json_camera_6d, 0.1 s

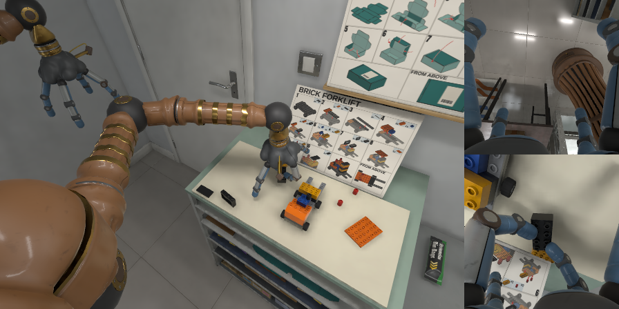R 184 67 867, 21 61 76, -60 -54 59, 25, tips 0 -22 163, 131 0 168, 0 23 163, -132 0 168. L -511 -173 811, 9 70 71, 95 -26 14, 195, tips 0 110 179, 110 0 179, 0 -110 179, -110 0 179. Base. Camera 748, -9 -69 -71
{"right": {"position": [0.184, 0.067, 0.867], "rotation": [-0.772, 0.583, -0.253, -0.600, -0.538, 0.593], "gripper": 0.025, "thumb": [0.000, -0.022, 0.163], "index": [0.131, 0.000, 0.168], "middle": [0.000, 0.023, 0.163], "ring": [-0.132, 0.000, 0.168]}, "left": {"position": [-0.511, -0.173, 0.811], "rotation": [-0.286, -0.667, 0.688, 0.954, -0.263, 0.142], "gripper": 0.195, "thumb": [0.000, 0.110, 0.179], "index": [0.110, 0.000, 0.179], "middle": [0.000, -0.110, 0.179], "ring": [-0.110, 0.000, 0.179]}, "base": [0.000, 0.000, 0.000]}

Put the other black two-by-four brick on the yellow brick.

{"right": {"position": [0.179, 0.037, 0.834], "rotation": [-0.767, 0.587, -0.259, -0.606, -0.533, 0.590], "gripper": 0.010, "thumb": [0.000, -0.020, 0.162], "index": [0.131, 0.000, 0.168], "middle": [0.000, 0.019, 0.161], "ring": [-0.132, 0.000, 0.169]}, "left": {"position": [-0.511, -0.173, 0.811], "rotation": [-0.286, -0.667, 0.688, 0.954, -0.263, 0.142], "gripper": 0.195, "thumb": [0.000, 0.110, 0.179], "index": [0.110, 0.000, 0.179], "middle": [0.000, -0.110, 0.179], "ring": [-0.110, 0.000, 0.179]}, "base": [0.000, 0.000, 0.000]}
